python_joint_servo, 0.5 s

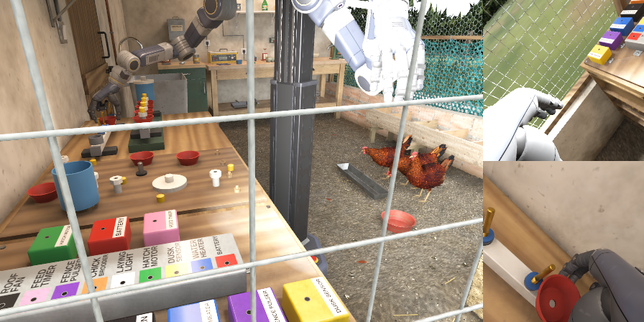R joints 82 58 -97 85 37 -50 37, 500 -437 924, 0 0 -100, 94 -35 0, 64, tips 15 7 124, 24 86 126, 6 86 126, -10 40 66, -21 39 60. L joints 100 45 -48 109 38 -97 10, 322 551 1110, 0 0 -100, -77 -64 0, 96, tips 15 12 123, 21 -106 124, 4 -106 125, -13 -107 122, -28 -104 102. Torso joints 704. Base. Camera 953 811 1221, -64 -67 -38, -72 69 -2
right.servo_j([1.440, 1.013, -1.699, 1.488, 0.641, -0.865, 0.650])
right.gripper.move(0.064)
right.move_thumb(0.015, 0.007, 0.124)
right.move_index(0.024, 0.086, 0.126)
right.move_middle(0.006, 0.086, 0.126)
right.move_ring(-0.010, 0.040, 0.066)
right.move_little(-0.021, 0.039, 0.060)
left.servo_j([1.748, 0.791, -0.839, 1.908, 0.667, -1.686, 0.169])
left.gripper.move(0.096)
left.move_thumb(0.015, 0.012, 0.123)
left.move_index(0.021, -0.106, 0.124)
left.move_middle(0.004, -0.106, 0.125)
left.move_ring(-0.013, -0.107, 0.122)
left.move_little(-0.028, -0.104, 0.102)
torso.move(0.704)
base.move(0.000, 0.000, 0.000)

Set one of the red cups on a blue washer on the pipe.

right.gripper.move(0.046)
right.move_thumb(0.016, 0.020, 0.124)
right.move_index(0.023, 0.080, 0.125)
right.move_middle(0.006, 0.080, 0.125)
right.move_ring(-0.010, 0.040, 0.061)
right.move_little(-0.020, 0.039, 0.056)
